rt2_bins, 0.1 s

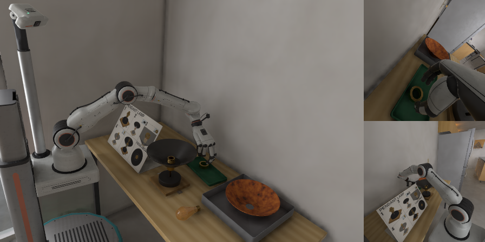R 775 -207 71, -1 0 -100, 7 -100 0, 67, tips 21 22 177, 33 110 178, 9 110 178, -14 57 94, -31 55 84. Camera -58 -1252 905, 48 77 -42, 86 -50 8

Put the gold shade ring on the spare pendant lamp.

0 129 128 121 128 128 128 131 128 128 128 128 128 128 128 128 128 128 128 128 128 128 128
